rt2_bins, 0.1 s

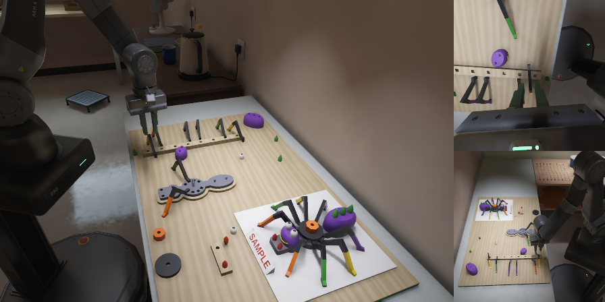R 327 206 907, -1 1 -100, -77 -64 0, 21. Base. Camera 708 -548 1399, -14 81 -57, 98 19 2

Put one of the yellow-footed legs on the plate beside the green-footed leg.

0 128 129 128 128 128 128 207 128 128 128
